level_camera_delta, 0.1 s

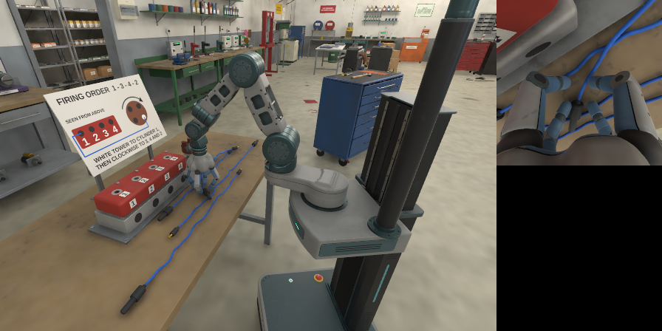R -192 593 885, -2 100 4, 99 2 -11, 49, tips 0 -33 158, 34 0 157, 0 34 157, -34 0 157. Base. Camera 617, 0 49 87, 100 0 0

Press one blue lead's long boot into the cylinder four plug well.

R501502493500500500475t500513494i481500492m500481492r519500492
